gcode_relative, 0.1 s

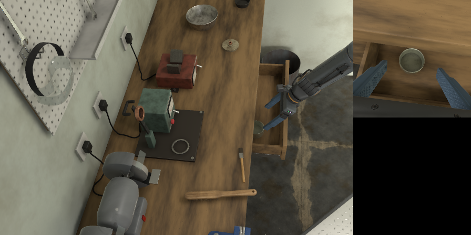R 637 172 123, 39 39 -84, 71 -71 0, 108. Camera -90 925 1510, 56 -25 -79, -56 -82 -14

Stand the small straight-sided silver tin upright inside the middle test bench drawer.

G91 G1 X-7.6 Y-6.8 Z20.3 A0.9 B-0.9 C0.0 S107.9
